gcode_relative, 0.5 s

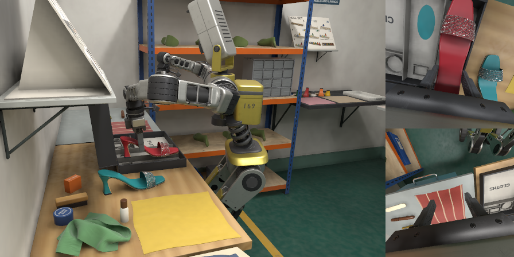R 336 -332 181, 9 4 -100, -30 95 1, 70. L 368 171 95, -10 -3 -99, -32 95 0, 54. Base. Camera 172 1336 531, -1 -95 -30, -100 0 2

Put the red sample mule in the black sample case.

T2 G91 G1 X-2.9 Y0.1 Z-34.3 A0.0 B0.0 C0.0 S44.3
